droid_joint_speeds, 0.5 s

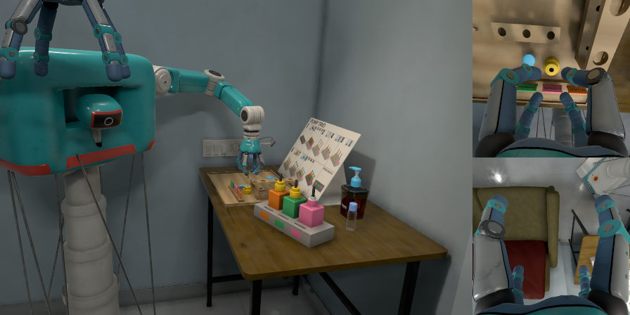R joints 110 63 -83 71 -68 106 123, 513 -319 1216, 0 0 -100, 0 100 0, 126, tips 0 -73 123, 72 0 123, 0 72 123, -72 0 123. L joints -5 89 -16 116 -101 71 32, 295 504 848, 0 1 -100, 99 10 0, 39, tips 0 26 123, 26 0 123, 0 -26 123, -26 0 123. Torso joints 460. Base. Camera 895 -562 1222, -51 82 -26, 84 53 3

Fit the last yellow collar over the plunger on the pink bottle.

[0.00, 0.00, 0.00, 0.00, 0.00, 0.00, 0.00, 0.00, 0.000, 0.000, 0.000, 0.000, 0.000, 0.000, 0.000, 0.000, 0.000, 0.000, 0.000, 0.000, 0.08, -0.27, -0.22, -0.14, -0.28, -0.05, -0.02, 0.69, 0.000, 0.000, 0.000, 0.000, 0.000, 0.000, 0.000, 0.000, 0.000, 0.000, 0.000, 0.000, 0.000, 0.000, 0.000, 0.000]
